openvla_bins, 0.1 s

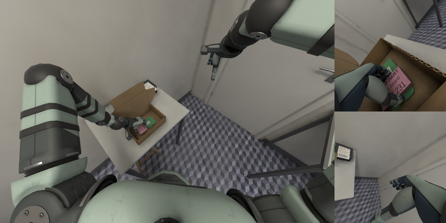R 179 -169 451, 0 56 83, 10 -83 56, 81, tips 13 -10 103, 18 89 104, 3 90 105, -11 90 102. L -172 106 727, -1 56 83, -71 58 -40, 49, tips 13 -8 105, 18 -70 105, 4 -71 105, -10 -72 102. Base. Head 6 56. Camera 686, 0 -56 -83

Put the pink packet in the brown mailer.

128 128 128 128 128 128 255 128 128 128 128 128 128 128 128 128 128 128 128 128 128 128 128 128 128 110 128 130 129 128 127 128 128 128 128 128 128 128 128 128 128 128 128
